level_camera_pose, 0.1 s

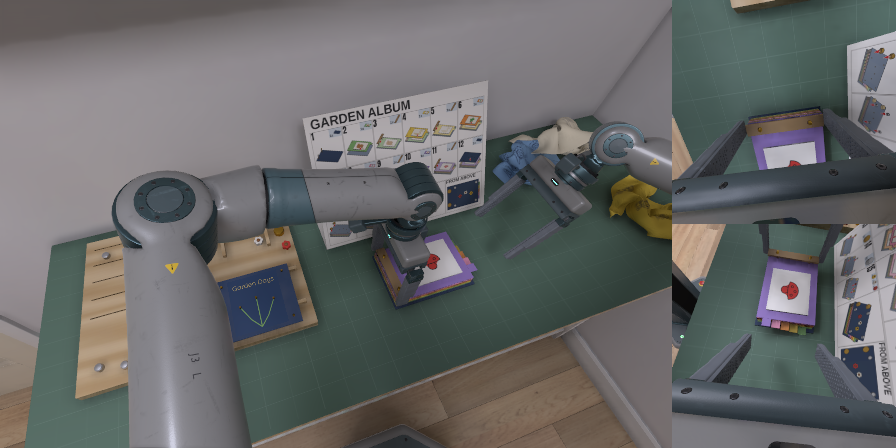R 353 638 428, -55 82 -18, -31 0 95, 104. L 120 673 350, -1 100 0, -31 0 95, 124. Base. Camera 1522, 1 82 57, 100 -1 0
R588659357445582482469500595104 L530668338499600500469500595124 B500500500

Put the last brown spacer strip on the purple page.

L530668338499600500469500595114
